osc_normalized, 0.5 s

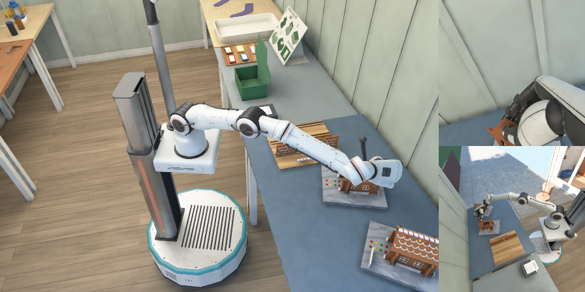R 893 -125 174, 8 76 -64, 99 -12 -3, 2, tips 21 52 176, 33 75 178, 9 77 177, -15 61 79, -31 59 72. Base. Camera 441 -1157 1218, -15 72 -68, 99 13 -8

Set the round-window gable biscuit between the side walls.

[0.000, -0.002, -0.078, 0.000, 0.000, 0.000, 1.00, 0.000, 0.000, 0.000, 0.000, 0.000, 0.000, 0.000, 0.000, 0.000, 0.000, 0.000, 0.000, 0.000, 0.000, 0.000, 0.000, 0.000, 0.000]
